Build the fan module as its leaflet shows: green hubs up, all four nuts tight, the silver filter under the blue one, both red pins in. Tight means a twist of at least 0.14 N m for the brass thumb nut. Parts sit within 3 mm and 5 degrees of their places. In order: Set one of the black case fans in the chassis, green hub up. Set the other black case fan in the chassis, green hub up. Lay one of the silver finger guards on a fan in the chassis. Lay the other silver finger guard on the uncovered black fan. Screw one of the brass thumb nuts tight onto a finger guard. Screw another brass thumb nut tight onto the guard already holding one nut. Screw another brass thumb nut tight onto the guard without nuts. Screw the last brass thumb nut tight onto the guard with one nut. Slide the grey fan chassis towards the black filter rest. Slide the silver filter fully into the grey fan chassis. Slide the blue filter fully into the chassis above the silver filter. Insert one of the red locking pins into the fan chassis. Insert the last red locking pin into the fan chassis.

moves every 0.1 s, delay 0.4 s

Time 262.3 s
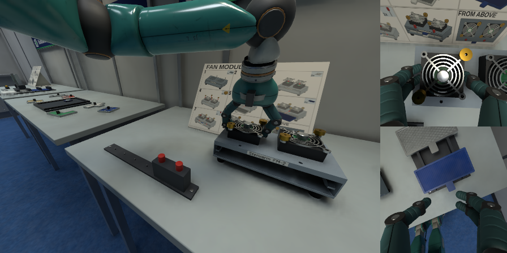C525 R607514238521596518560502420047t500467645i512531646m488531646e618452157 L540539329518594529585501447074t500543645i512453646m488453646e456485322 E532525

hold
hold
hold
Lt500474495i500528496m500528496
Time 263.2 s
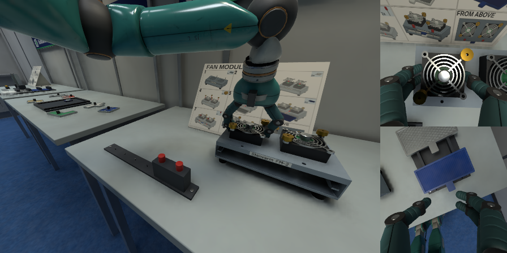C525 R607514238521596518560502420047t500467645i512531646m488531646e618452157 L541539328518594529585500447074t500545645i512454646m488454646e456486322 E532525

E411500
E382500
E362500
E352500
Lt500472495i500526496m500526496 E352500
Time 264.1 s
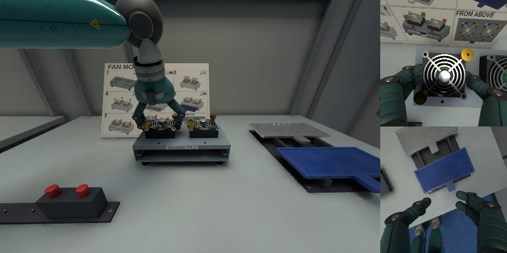C525 R581515290508596526594502465047t500467645i512531646m488531646e634453228 L477540330499594534600500501074t500546645i512455646m488455646e410486279 E494525

hold
hold
hold
hold
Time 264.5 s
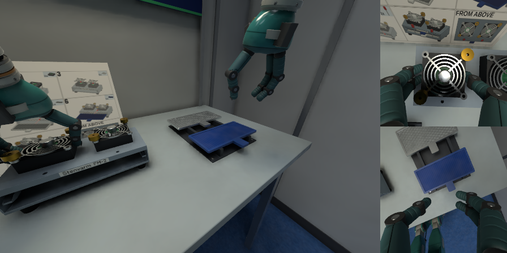C525 R535515331492596526598502521047t500467645i512531646m488531646e614453307 L426540308481594528583500555074t500546645i512455646m488455646e397486229 E464525

hold
hold
R494506510499509502500 Lt500480498i500518499m500518499
R488512521498519505500 L500499500t500494500i500505500m500505500
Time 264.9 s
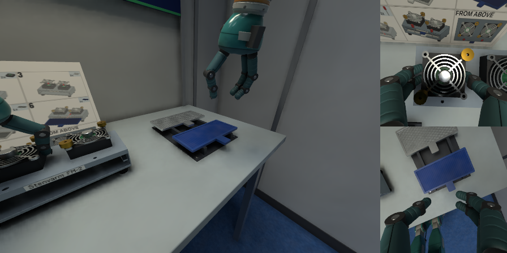C525 R521513331490596525595502531047t500467645i512531646m488531646e602451317 L416538297478594526577500564074t500546645i512455646m488455646e395485215 E460525

R485514526497532509500 Lt500501500i500499500m500499500
R484512527497542512500 L500497500t500502500i500498500m500498500
R485510525496546512500 L500488500t500503500i500497500m500497500
R487509522495547512500 L500478499t500504500i500496500m500496500
R487508521494547512500 L498474492t500510500i500490500m500490500
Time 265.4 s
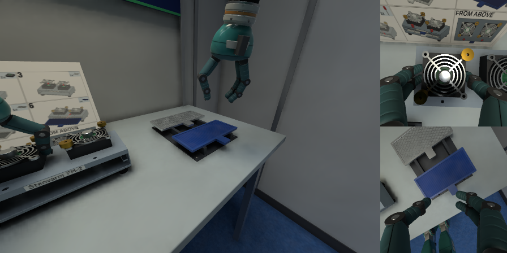C525 R518517338489596525599508512048t500467645i512531646m488531646e599455319 L416538297478594526577500564075t500547645i512454646m488454646e395485215 E460525

R488508521493547511500 L495475483
R488508520493547510500 L489477468500497498500t500506500i500494500m500494500
R487508519492547509500e481511508 L485478454501495496500t500502500i500498500e480485456
R488508519491546507500 L483482445501494495500
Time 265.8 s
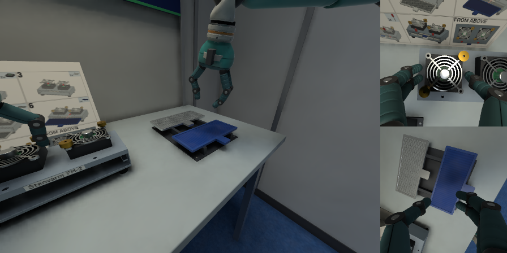C525 R512521348489596525580524446048t500467645i512531646m488531646e593463324 L416532297478594527577500564083t500551645i512450646m488450646e394482215 E460525

R488509519490546505500 L482485442501493495500
R488512520489546503500 L482487442500491496500
R488514520489546501500 L482489442499490497500
R487519520490545499500 L482491441497491499500
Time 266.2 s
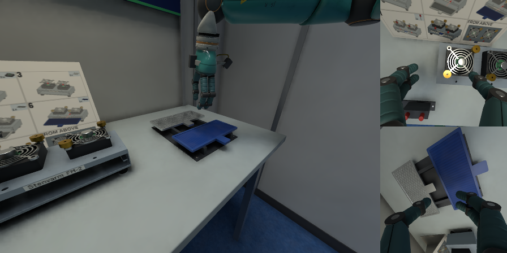C525 R506525357491598520521522405048t500467645i512531646m488531646e586469328 L410522281480594527574496567098t500558646i512443647m488443646e388476203 E460525

R488523520491542498500 L482492441496491500500
R491526516494529498500 L483494442495491501500
R494526511498515499500 L484495444495493501500
R497517505500506499500 L486496453497496501500
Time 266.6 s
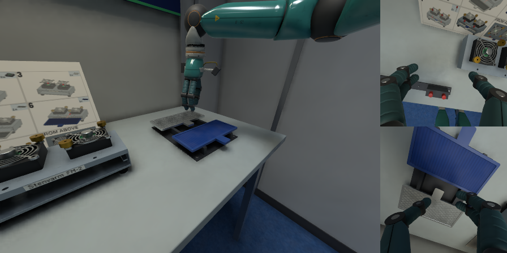C525 R501530366496600507453505412048t500467645i512531646m488531646e574475332 L403516255482595524564493577098t500558646i512443647m488443646e383469176 E460525

R499506501 L489498465
R500501501500500500500 L494500481
L498500495
hold
